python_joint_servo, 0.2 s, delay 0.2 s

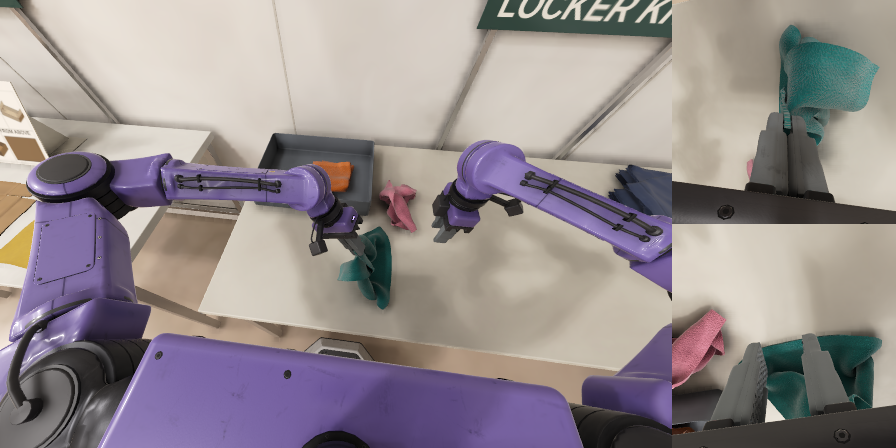R joints 92 60 92 120 -50 -113 7, 432 -209 1011, 0 0 -100, -100 0 0, 31. L joints 97 41 77 121 -56 -60 74, 373 -13 991, -13 -53 -84, 19 81 -55, 5. Torso joints 783. Base. Head 7 57. Camera 119 8 1486, 54 7 -84, 12 -99 0
right.servo_j([1.602, 1.053, 1.600, 2.095, -0.879, -1.968, 0.114])
right.gripper.move(0.031)
left.servo_j([1.689, 0.722, 1.352, 2.105, -0.984, -1.041, 1.288])
left.gripper.move(0.005)
torso.move(0.783)
base.move(0.000, 0.000, 0.000)
head.move(0.121, 0.999)

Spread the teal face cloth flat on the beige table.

right.servo_j([1.603, 1.054, 1.600, 2.095, -0.877, -1.969, 0.114])
left.servo_j([1.712, 0.705, 1.353, 2.092, -0.948, -1.076, 1.281])
left.gripper.move(0.007)
head.move(0.120, 0.999)
